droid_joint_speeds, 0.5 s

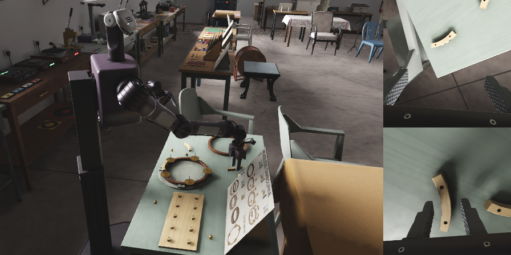R joints 45 -12 0 32 33 -75 157, 632 -141 25, 0 0 -100, 0 -100 0, 38. L joints -21 -6 16 138 -2 -87 -79, 399 320 194, 46 13 -88, -78 -41 -47, 110. Torso joints 827. Base. Camera -151 -1359 973, 35 82 -45, 93 -37 3

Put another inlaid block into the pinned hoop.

[0.03, 0.00, 0.04, -0.10, -0.07, 0.07, 0.06, 0.65, 0.00, 0.00, 0.00, 0.00, 0.00, 0.00, 0.00, 0.00, -0.001, 0.000, 0.000, 0.000]
